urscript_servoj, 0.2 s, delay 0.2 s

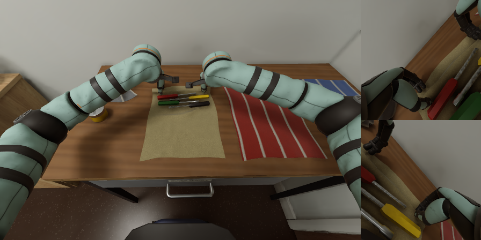R joints 85 44 -62 93 70 -94 95, 645 -94 131, 6 -3 -100, 100 0 6, 0, tips 12 39 102, 14 47 104, 4 45 104. L joints 78 36 -48 89 71 -104 90, 645 76 138, 1 0 -100, -100 0 -1, 22, tips 13 -22 104, 18 -57 105, 4 -56 105. Torso joints 147. Base. Head 0 39. Camera 211 0 525, 59 0 -81, 0 -100 0
servoj([1.4796, 0.7697, -1.0848, 1.6209, 1.2300, -1.6326, 1.6589]) # right
rq_move(255) # right
set_thumb([0.012, 0.039, 0.102]) # right
set_index([0.014, 0.047, 0.104]) # right
set_middle([0.004, 0.045, 0.104]) # right
servoj([1.3700, 0.6245, -0.8318, 1.5561, 1.2311, -1.8114, 1.5775]) # left
rq_move(187) # left
set_thumb([0.013, -0.022, 0.104]) # left
set_index([0.018, -0.057, 0.105]) # left
set_middle([0.004, -0.056, 0.105]) # left
set_torso([0.147])
set_base([0.000, 0.000, 0.0000])
set_head([-0.0022, 0.6799])

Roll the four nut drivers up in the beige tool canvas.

servoj([1.4776, 0.7679, -1.0859, 1.6184, 1.2274, -1.6294, 1.6578]) # right
set_thumb([0.016, 0.058, 0.092]) # right
set_index([0.016, 0.033, 0.098]) # right
set_middle([0.004, 0.040, 0.101]) # right
servoj([1.3581, 0.6196, -0.8375, 1.5516, 1.2110, -1.7937, 1.5715]) # left
rq_move(186) # left
set_index([0.018, -0.056, 0.105]) # left
